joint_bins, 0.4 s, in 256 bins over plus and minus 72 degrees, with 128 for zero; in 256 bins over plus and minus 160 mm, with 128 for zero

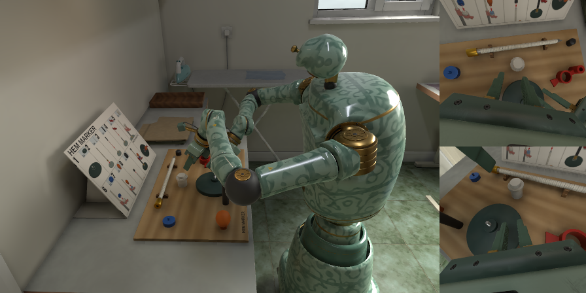R joints 79 44 -87 128 46 -66 -106, 511 -55 59, 60 49 -64, 64 -77 1, 20. L joints 94 24 -77 103 92 -101 -95, 579 37 133, 44 -19 -88, -37 -93 1, 36. Torso joints 226. Base. Camera 411 940 713, 6 -87 -49, -100 -5 -3

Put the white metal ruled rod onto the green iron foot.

128 128 128 128 127 129 128 46 129 128 129 119 137 132 183 83 128 128 128 128
